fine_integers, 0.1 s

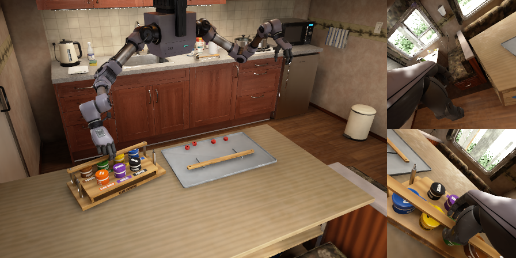R 467 -685 950, 0 2 -100, 100 1 0, 33, tips 15 23 124, 23 71 125, 5 70 125, -11 41 65, -27 38 59. L 539 459 1214, 0 0 -100, -100 -1 0, 66, tips 15 -6 125, 24 -88 125, 5 -87 126, -11 -40 66, -27 -38 59. Base. Camera 1541 -1065 1673, -68 56 -48, 63 78 1
46671,-68529,94994,-22051,-22240,-193,3269,1521,2269,12382,2258,7050,12547,500,7025,12538,-1137,4054,6482,-2704,3755,5900,53888,45920,121404,-22294,22082,39,6639,1527,-606,12463,2419,-8750,12541,500,-8740,12570,-1130,-3994,6579,-2706,-3767,5903,0,0,0

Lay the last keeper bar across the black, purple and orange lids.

46695,-68432,95493,-22051,-22239,-194,3266,1520,2282,12383,2292,7054,12546,500,7033,12535,-1157,4069,6527,-2739,3773,5863,53886,45922,121405,-22298,22085,51,6643,1532,-592,12445,2454,-8811,12538,500,-8752,12489,-1165,-3997,6501,-2715,-3780,5912,10,3,2
